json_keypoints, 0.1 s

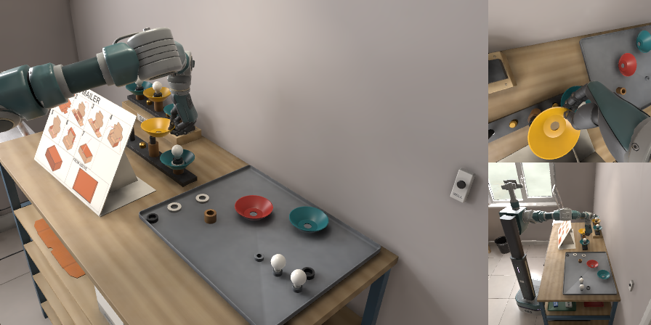R 297 -617 152, 37 48 -80, -50 -62 -61, 0, tips 15 43 123, 24 53 125, 6 53 124, -11 43 56, -22 42 51. Base. Camera -910 -245 787, 76 -39 -52, -44 -90 3
{"arm": {"points": [252.2, -674.1, 248.0, 302.2, -610.9, 158.5, 292.1, -623.2, 146.4], "thumb": [14.7, 42.8, 122.9], "index": [23.7, 52.6, 125.1], "middle": [6.1, 53.1, 124.4], "ring": [-10.5, 42.6, 55.7], "little": [-21.9, 41.5, 50.8]}, "base": [0.0, 0.0, 0.000]}

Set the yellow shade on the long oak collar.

{"arm": {"points": [299.3, -677.8, 240.6, 344.8, -610.5, 151.7, 335.8, -623.5, 139.5], "thumb": [24.7, 91.5, 82.4], "index": [15.8, 22.7, 106.2], "middle": [3.6, 26.1, 105.4], "ring": [-10.8, 42.9, 55.3], "little": [-21.5, 41.5, 50.8]}, "base": [0.1, 0.0, 0.000]}
